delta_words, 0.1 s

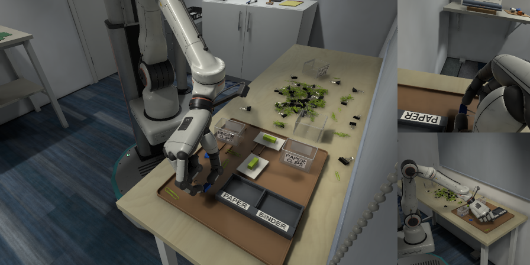R 0 471 374, 26 88 -40, -72 -11 -69, 8, tips 25 44 154, 25 85 157, 9 62 90, -14 59 80, -31 59 73. Camera 507, -2 62 79, 100 3 0

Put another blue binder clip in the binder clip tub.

R right 21 up 16 away 44 tipaway 1 cw 3 tipright 1 close 8t500504499i500496498m500501501r500501501l500500501
